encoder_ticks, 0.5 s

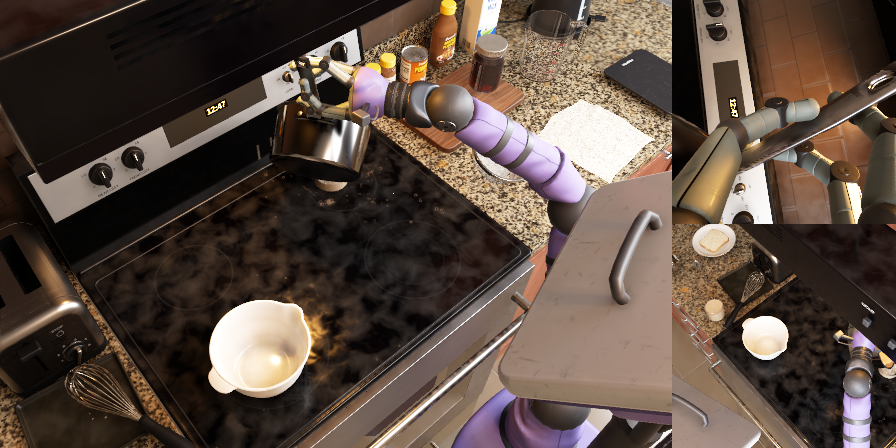R joints -130 -45 -59 70 -68 39 29, 641 147 1288, 82 57 -3, 15 -16 98, 10, tips 20 18 130, 18 44 147, -18 -6 132, -18 -36 146. Torso joints 257. Camera -49 638 1975, 48 -39 -78, -64 -77 -1
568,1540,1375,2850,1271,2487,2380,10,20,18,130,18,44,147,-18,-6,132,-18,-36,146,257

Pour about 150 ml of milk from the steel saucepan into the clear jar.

556,1538,1375,2821,1286,2507,2368,0,17,28,119,18,26,145,-18,-15,126,-18,-22,144,257
